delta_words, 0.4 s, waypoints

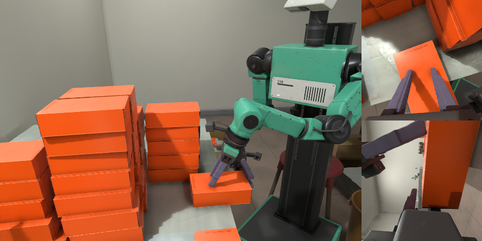R 202 471 658, 6 0 -100, 2 100 0, 22. L 85 456 653, -40 91 8, 20 0 98, 40. Camera 522, -1 37 93, 100 4 0

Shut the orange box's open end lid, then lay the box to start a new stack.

R left 4 up 1 near 1 tipleft 1 L right 2 down 5 tipright 1
